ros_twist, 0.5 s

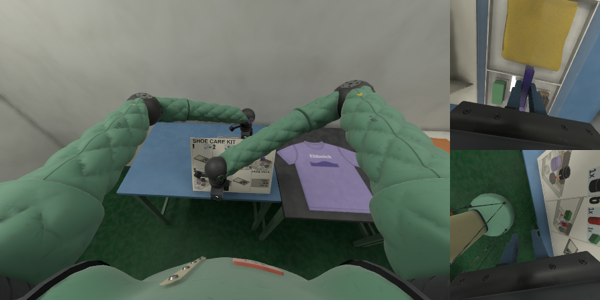R 443 27 125, 0 0 -100, 100 -8 0, 26. L 828 -122 68, 0 1 -100, 100 -6 0, 16. Base. Head 0 48. Camera 147 -2 773, 66 0 -75, 0 -100 0

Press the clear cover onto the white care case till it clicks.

right_twist: {linear: {x: 0.000, y: 0.000, z: 0.000}, angular: {x: 0.00, y: 0.00, z: 0.00}}
right_gripper: {position: 0.026}
left_twist: {linear: {x: 0.000, y: 0.002, z: -0.004}, angular: {x: 0.00, y: 0.00, z: 0.00}}
left_gripper: {position: 0.040}
cmd_vel: {linear: {x: 0.000, y: 0.000}, angular: {z: 0.000}}
head: {pan: 0.00, tilt: 0.00}
